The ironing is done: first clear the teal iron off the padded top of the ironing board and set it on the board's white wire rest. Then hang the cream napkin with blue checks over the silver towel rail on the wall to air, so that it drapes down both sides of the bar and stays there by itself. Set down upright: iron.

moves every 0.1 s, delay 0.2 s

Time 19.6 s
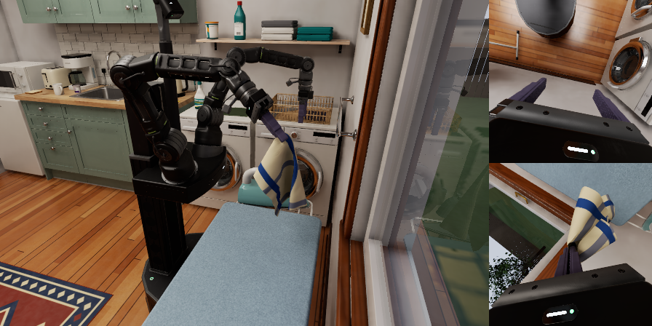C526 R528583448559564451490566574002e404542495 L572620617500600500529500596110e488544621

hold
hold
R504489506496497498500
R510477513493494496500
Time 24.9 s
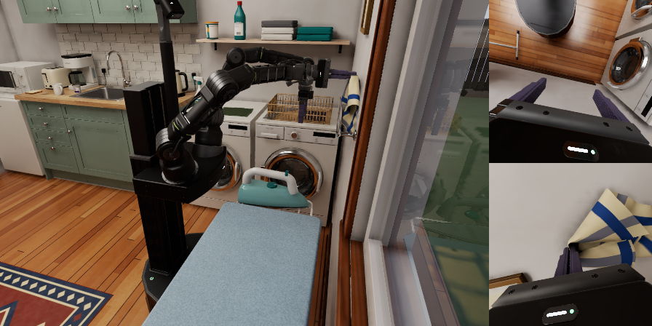C526 R611557556598504482496600501002e478556515 L572620617500600500529500596110e488544621

R475535506503502510500
R471532508502501510500
R469531509502501510500
R468528509502502508500
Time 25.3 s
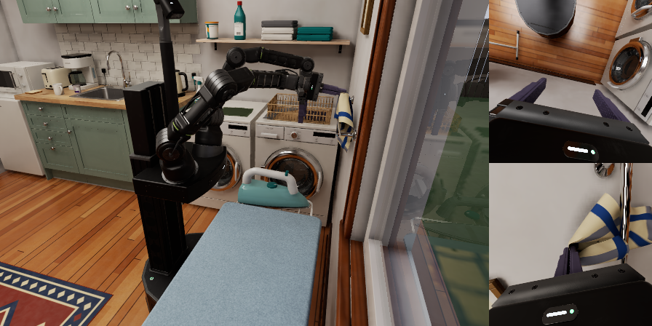C526 R603574558596517479483598504002e477555513 L572620617500600500529500596110e488544621

R467527509502501507500
R470529508502501507500
R475533506502501508500
R483537505502501508500
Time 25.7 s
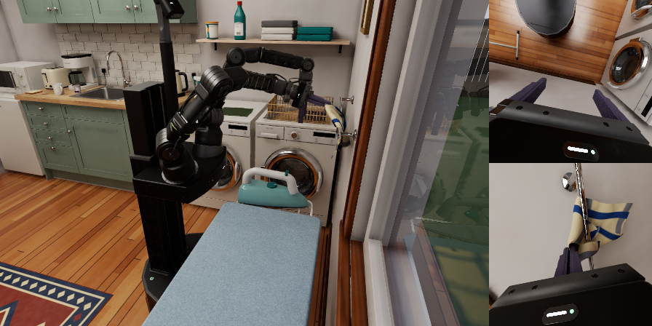C526 R589588562593530479471595507002e473552512 L572620617500600500529500596110e488544621

R491539502501501507500e511509501
R501539499501501507500
R509535496502500506500
R515529494502500505500
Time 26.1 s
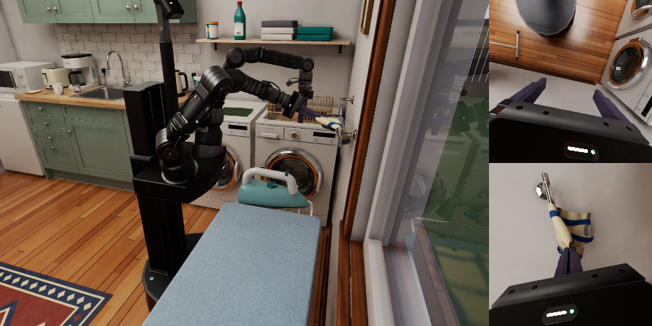C526 R581604565589540478461591509002e475554512 L572620617500600500529500596110e488544621

R518524493501500505500
R515517494501500504500
R509510496
R503503497
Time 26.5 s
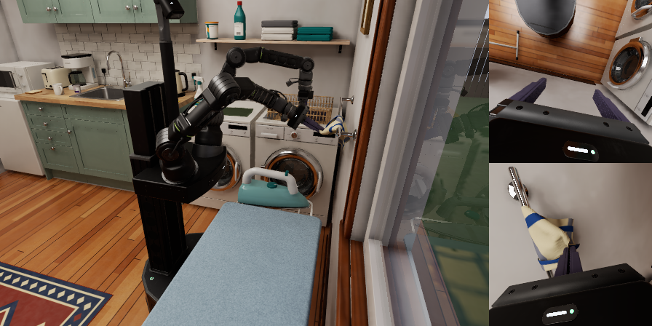C526 R588618563585548478453587511002e481560513 L572620617500600500529500596110e488544621

hold
hold
hold
hold
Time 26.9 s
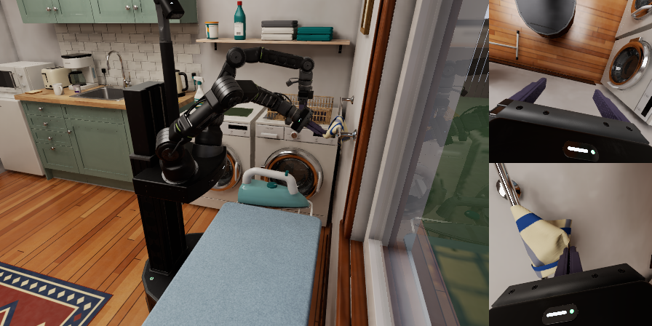C526 R591621562584550479452587512002e483561513 L572620617500600500529500596110e488544621

hold
R499498499
hold
hold
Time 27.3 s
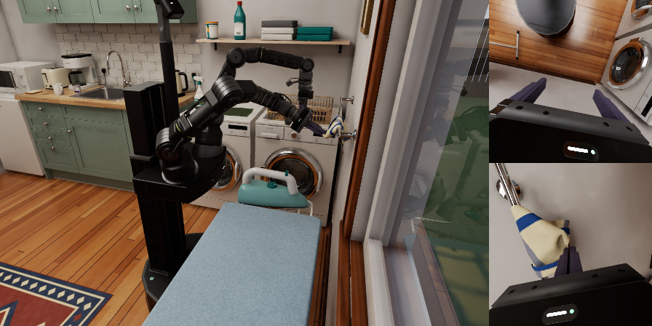C526 R591621562584550479452587512002e483561513 L572620617500600500529500596110e488544621

hold
hold
hold
hold
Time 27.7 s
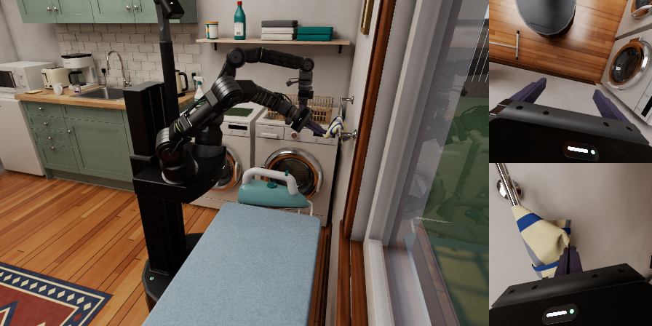C526 R591621561584550479452587512002e483561513 L572620617500600500529500596110e488544621

R498499500500500500538
R497498500
hold
hold
hold
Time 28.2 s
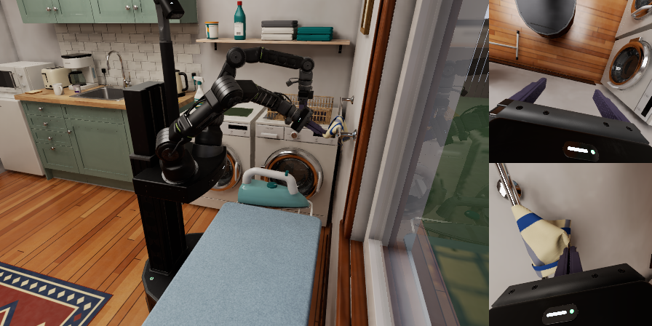C526 R590621562584550479451587512002e483561513 L572620617500600500529500596110e488544621

hold
hold
hold
hold
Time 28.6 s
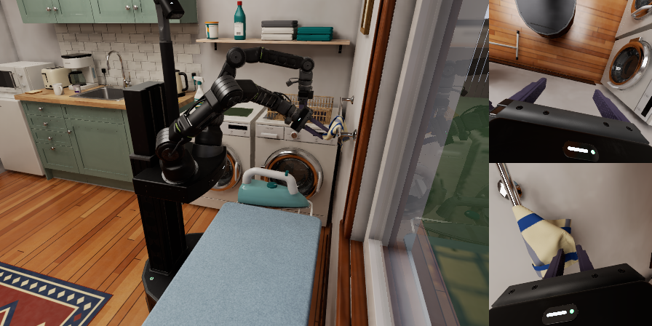C526 R590621562584550479451587512033e482561513 L572620617500600500529500596110e488544621

hold
hold
R491495501500500500540
R482489503500500500540
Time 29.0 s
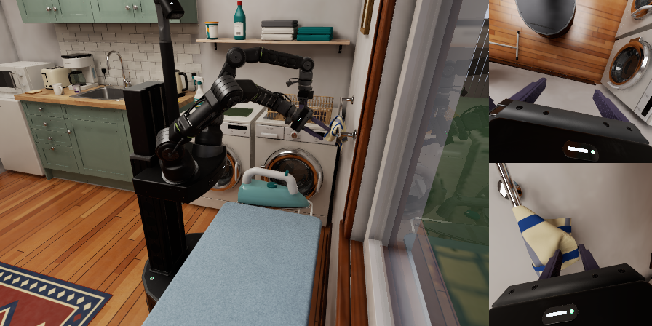C526 R590621562584550479451587512040e482561513 L572620617500600500529500596110e488544621

R473483506500500500540
R467481507500500500540
R469481507500500500540
R474484506500500500540e489491496
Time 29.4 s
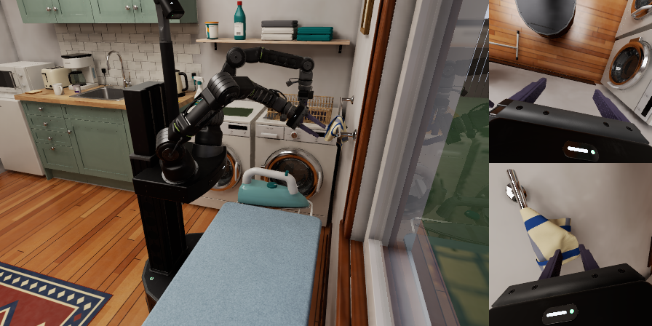C526 R584617563584550479451587512044e479557512 L572620617500600500529500596110e488544621

R483489503500500500540
R491494501500501500539
R495498500
R497499500500500500500
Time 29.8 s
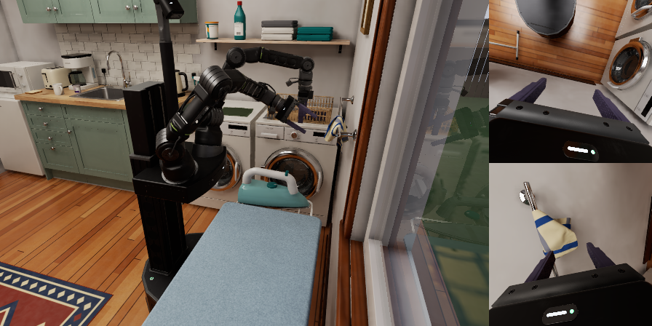C526 R573610566584550480452587512075e473552510 L572620617500600500529500596110e488544621

hold
hold
hold
hold
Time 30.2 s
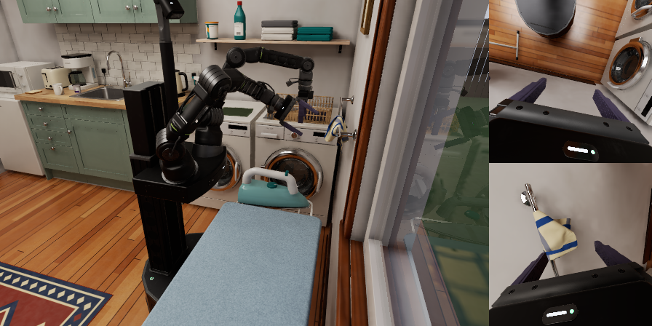C526 R572610566584550479452587512110e472552511 L572620617500600500529500596110e488544621

hold
hold
hold
hold
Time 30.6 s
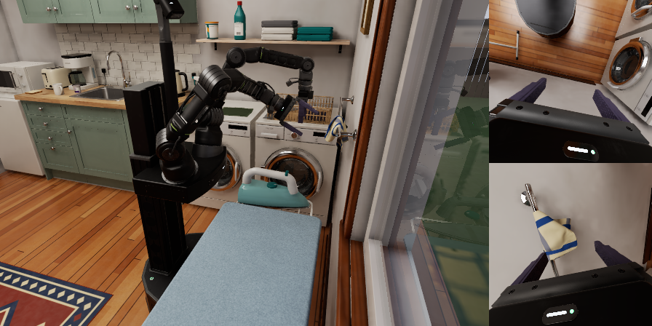C526 R572610566584550479452587512110e472552511 L572620617500600500529500596110e488544621

hold
hold
hold
hold
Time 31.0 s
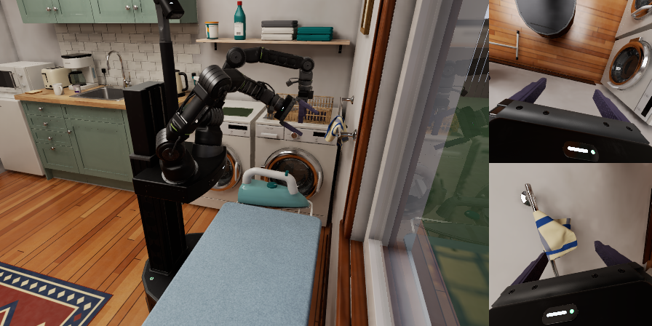C526 R572610566584550479452587512110e472552511 L572620617500600500529500596110e488544621

done
